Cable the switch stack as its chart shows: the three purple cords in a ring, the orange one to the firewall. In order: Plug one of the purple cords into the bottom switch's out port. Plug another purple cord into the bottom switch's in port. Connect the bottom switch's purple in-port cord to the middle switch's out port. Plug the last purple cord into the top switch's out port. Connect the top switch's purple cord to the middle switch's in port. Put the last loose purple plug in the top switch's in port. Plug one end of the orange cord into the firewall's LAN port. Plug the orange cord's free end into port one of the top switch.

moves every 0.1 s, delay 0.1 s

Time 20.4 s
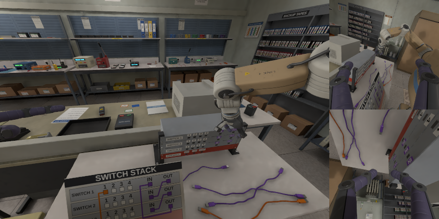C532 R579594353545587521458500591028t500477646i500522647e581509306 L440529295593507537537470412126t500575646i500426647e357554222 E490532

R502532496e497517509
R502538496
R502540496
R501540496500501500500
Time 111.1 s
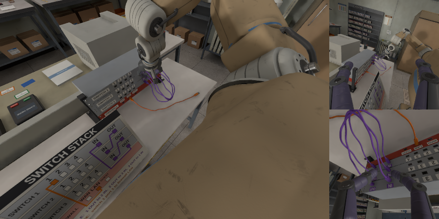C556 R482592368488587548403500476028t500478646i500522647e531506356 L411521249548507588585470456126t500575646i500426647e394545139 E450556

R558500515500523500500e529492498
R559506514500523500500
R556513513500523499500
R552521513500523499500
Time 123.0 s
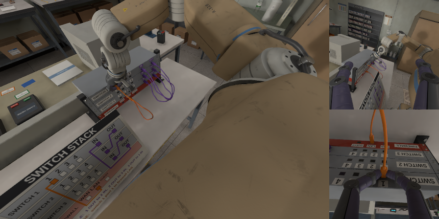C556 R440600355464587533435502424006t500487645i500510645e509517353 L411521249548507588585470456126t500575646i500426647e393546140 E450556

R503498498
hold
Rt500527485i500461473
Rt500522489i500468480
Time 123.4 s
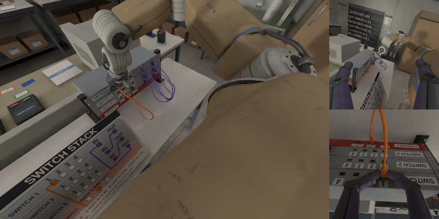C556 R441600354463587533435502424006t500487645i500510645e510517352 L411521249548507588585470456126t500575646i500426647e394546139 E450556

Rt500516493i500475487
Rt500511496i500482492
R502499499t500504499i500494498
R501499500t500500499i500501500
Rt500498499i500503500
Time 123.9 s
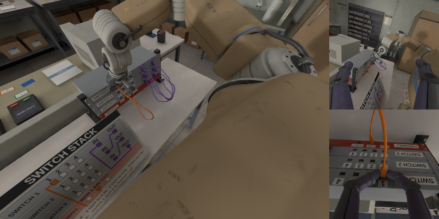C556 R441600354463587533435502424008t500486646i500511646e510517352 L411521248548507588585470456126t500575646i500426647e394546139 E450556

Rt500496499i500504499
Rt500490500i500511500
R502498500
R503495499t500495500
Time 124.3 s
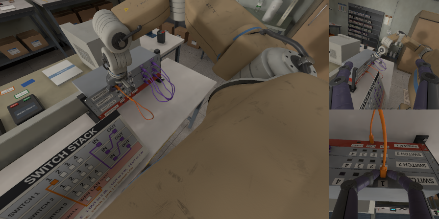C556 R441600354463587533435502424019t500480646i500516646e510517352 L411521249548507588585470456126t500575646i500426647e394546139 E450556

R505491498
R508484498t500501500
R510479500
R515480507
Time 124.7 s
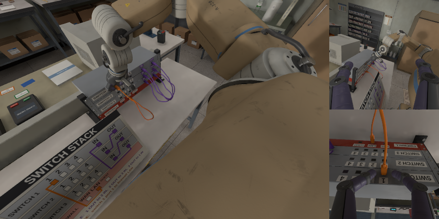C556 R442596353463587533435502424031t500476646i500523646e512515352 L411521249548507588585470456126t500575646i500426647e394546139 E450556

R520483515
R524490524e531497510
R527496531499500500500e536502511
R528498534e539506511
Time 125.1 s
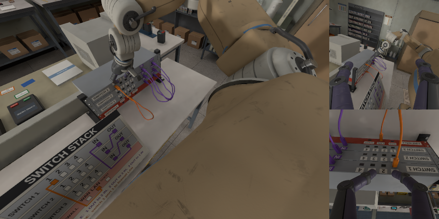C556 R450590360463587533435501424031t500476646i500523646e522511356 L411521249548507588585470456126t500575646i500426647e394546139 E450556

R529499536500500501500e539509509
R529499535e537508506
R529499534
R526499531500500500500
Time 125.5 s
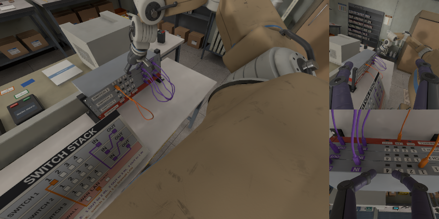C556 R461590374462587532435500424031t500476646i500523646e539514359 L411521249548507588585470456126t500575646i500426647e394546139 E450556

R521499526
R515499518500500500500
R509499510
R505499504
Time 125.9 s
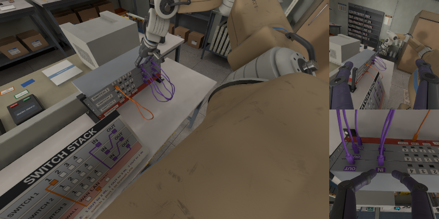C556 R470590386462587532435500424031t500476646i500523646e550518360 L411521249548507588585470456126t500575646i500426647e393546139 E450556

R502498501
hold
hold
R501499499
hold
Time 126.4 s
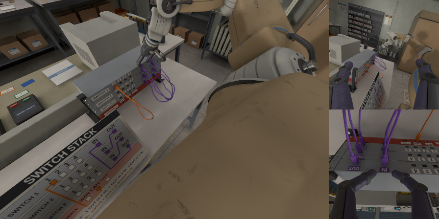C556 R472590387462587532435500424031t500476646i500523646e551518360 L411521249548507588585470456126t500575646i500426647e393546139 E450556

hold
R500499498
hold
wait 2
R501502500
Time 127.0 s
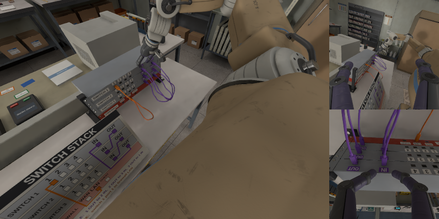C556 R471590387462587532435500424031t500476646i500523646e551518360 L411521249548507588585470456126t500575646i500426647e393546139 E450556

R501506500
R501513500
R501519500
R501523500
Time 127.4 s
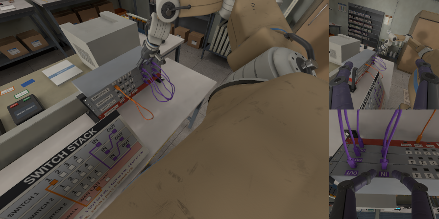C556 R471594387462587532435500424031t500476646i500523646e550520360 L411521249548507588585470456126t500575646i500426647e393546139 E450556

R500524500
R500522500
R500518500
R500515500
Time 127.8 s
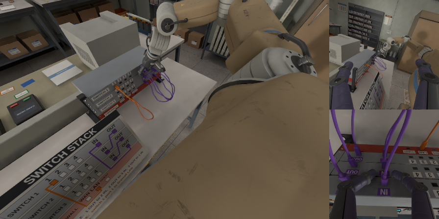C556 R471605388462587532435500424031t500476646i500523646e549525361 L411521249548507588585470456126t500575646i500426647e393546139 E450556

R500513500e495505501
R500509500e497502500
R500505500e497500500
Re499501500
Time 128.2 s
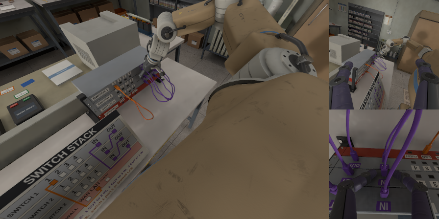C556 R471610388462587532435500424031t500476646i500523646e547526361 L411520249548507588585470456126t500575646i500426647e393546139 E450556

R501499499
hold
hold
Rt500504500i500496500
hold
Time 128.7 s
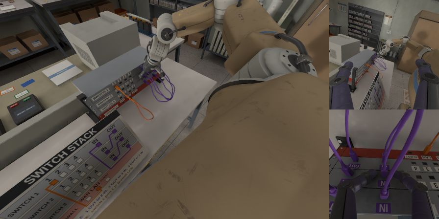C556 R471611388462587532435500424031t500476646i500523646e547527361 L411521249548507588585470456126t500575646i500426647e393546139 E450556

Rt500504500i500496500
Rt500504500i500496500
Rt500504500i500496500
Rt500504500i500496500
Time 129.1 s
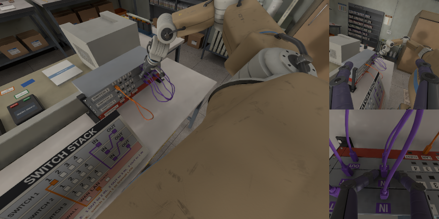C556 R471611388462587532435500424020t500482646i500518646e547527361 L411521249548507588585470456126t500575646i500426647e393546139 E450556

Rt500504500i500496500
Rt500504500i500496500
Rt500504500i500496500
Rt500499500i500499500
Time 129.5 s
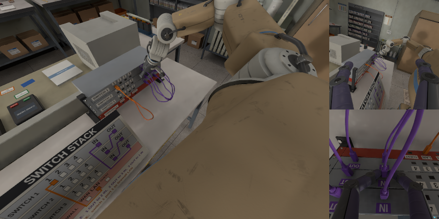C556 R471611388462587532435500424012t500486646i500515646e547527361 L411521249548507588585470456126t500575646i500426647e393546139 E450556

Rt500511495i500484493
Rt500522488i500468481
Rt500530481i500458470
Rt500529482i500459471
hold
Rt500528483
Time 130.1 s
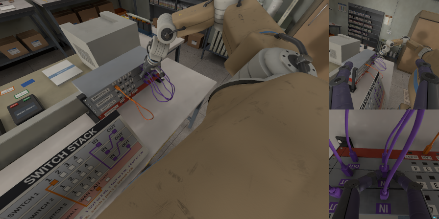C556 R471611388462587532435500424007t500489644i500512645e547527361 L411521249548507588585470456126t500575646i500426647e394546139 E450556

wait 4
R502497499
hold
hold
hold
R500498499
R499498500
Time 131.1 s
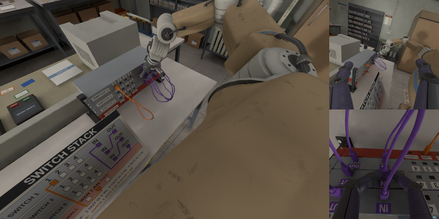C556 R471611388462587532435500424007t500489644i500512645e548527361 L411521248548507588585470456126t500575646i500426647e394546139 E450556

R497498502
R496499504
R495499504
R495499504
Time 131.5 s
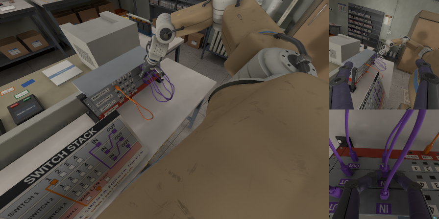C556 R470611389462587532435500424007t500489644i500512645e546527362 L411521249548507588585470456126t500575646i500426647e393546139 E450556

R495498504501500501500
hold
hold
R497498502
R499497500
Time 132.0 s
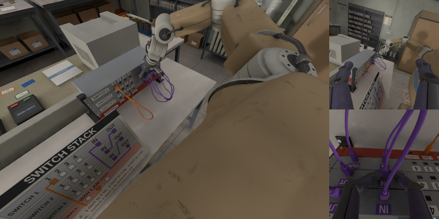C556 R469611389463587532436500423006t500489644i500512645e545528362 L411521249548507588585470456126t500575646i500426647e393546140 E450556

R501497499
R502497498
R502497498
hold
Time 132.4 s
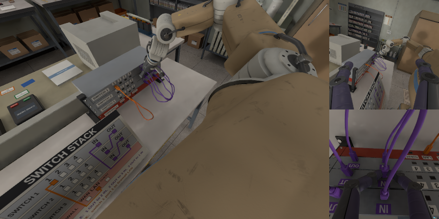C556 R470611388462587532435500424007t500489644i500512645e547528361 L411521249548507588585470456126t500575646i500426647e393546139 E450556

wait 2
Rt500521489i500467480
R501498499t500507497i500487495
Rt500499500i500501500
R500498500t500497500i500503500
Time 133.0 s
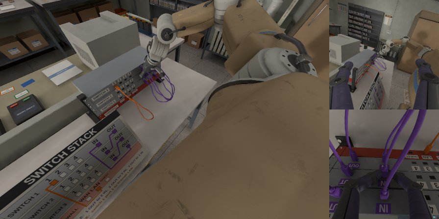C556 R470611388462587532435500424008t500488645i500513646e547528361 L411521248548507588585470456126t500575646i500426647e394546139 E450556

R501498500t500496500i500505500
R501498499t500482500i500517500
R502496498t500475501i500524500
R502492498t500480501i500519501
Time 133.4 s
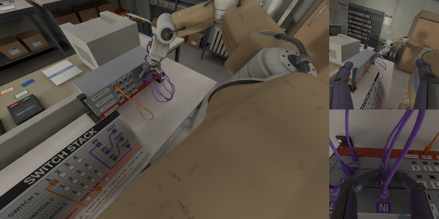C556 R470611388462587532435500424031t500476645i500523646e547527361 L411521249548507588585470456126t500575646i500426647e393546139 E450556

R502487498i500510500
R502482498
R503476498i500501500
R504472497
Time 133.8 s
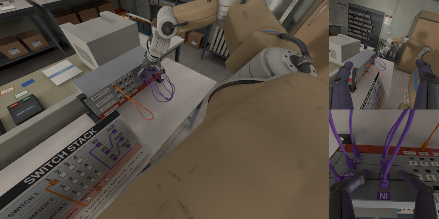C556 R471605388462587532436500424059t500462646i500538646e549526361 L411521249548507588585470456126t500575646i500426647e393546139 E450556

R503472495e503484497
R503473493499500499500e501484497
R504474487
R505475480498500498500
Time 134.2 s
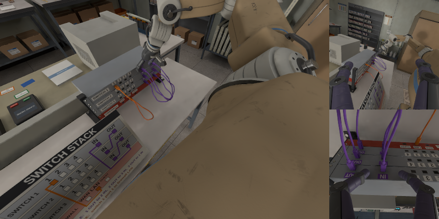C556 R472593385462587532436500424060t500461646i500538647e551520360 L411521249548507588585470456126t500575646i500426647e393546139 E450556

R506476472497500497500
R507478467497500496500
R507479464497500495500
R506479463496500495500e490476493
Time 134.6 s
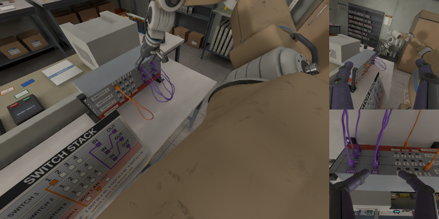C556 R475583373466589529436500424060t500461646i500538647e551514358 L411521249548507588585470456126t500575646i500426647e393546139 E450556

R506482468497500496500e492473491
R506484472497500497500e494473489
R505489480497500497500e495481492
R503493488
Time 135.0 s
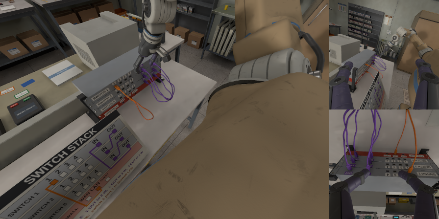C556 R477576360470592525435500424060t500461646i500538647e549503355 L411521249548507588585470456126t500575646i500426647e393546139 E450556

R502497495
hold
hold
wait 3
R500499499
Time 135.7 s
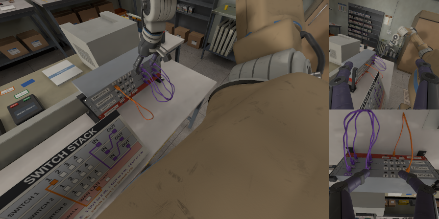C556 R477575358471593524435500424060t500461646i500538647e548501354 L411521249548507588585470456126t500575646i500426647e393546139 E450556

hold
hold
hold
hold
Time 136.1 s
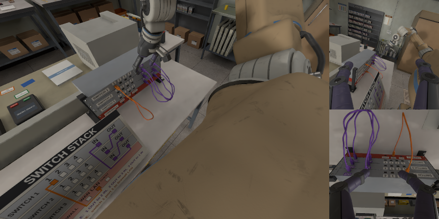C556 R477575358471593524435500424060t500461646i500538647e548501354 L411521249548507588585470456126t500575646i500426647e393546139 E450556

hold
hold
hold
hold
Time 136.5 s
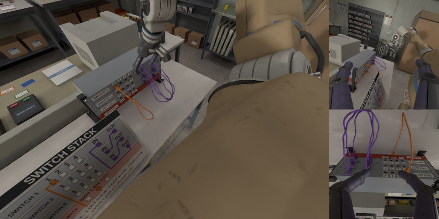C556 R477575358471593524435500424060t500461646i500538647e548501354 L411521249548507588585470456126t500575646i500426647e393546139 E450556

hold
hold
hold
hold
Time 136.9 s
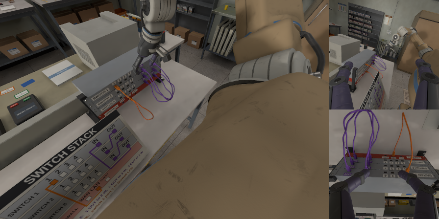C556 R477575358471593524435500424060t500461646i500538647e548501354 L411521249548507588585470456126t500575646i500426647e393546139 E450556

done
